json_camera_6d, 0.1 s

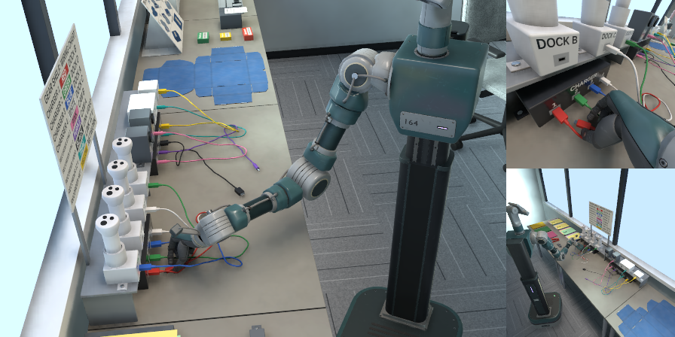R -219 265 1666, -34 87 36, -48 -49 73, 8, tips 16 30 125, 15 63 125, 7 44 74, -10 40 66, -22 39 59. Base. Camera 1168, -5 -82 -57
{"arm": {"position": [-0.219, 0.265, 1.666], "rotation": [-0.811, -0.080, -0.580, -0.476, -0.488, 0.732], "gripper": 0.008, "thumb": [0.016, 0.030, 0.125], "index": [0.015, 0.063, 0.125], "middle": [0.007, 0.044, 0.074], "ring": [-0.010, 0.040, 0.066], "little": [-0.022, 0.039, 0.059]}, "base": [0.000, 0.000, 0.000]}

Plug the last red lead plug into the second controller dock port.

{"arm": {"position": [-0.218, 0.267, 1.665], "rotation": [-0.812, -0.078, -0.579, -0.475, -0.487, 0.733], "gripper": 0.002, "thumb": [0.014, 0.035, 0.125], "index": [0.015, 0.059, 0.125], "middle": [0.006, 0.043, 0.073], "ring": [-0.010, 0.040, 0.065], "little": [-0.021, 0.039, 0.059]}, "base": [0.000, 0.000, 0.000]}
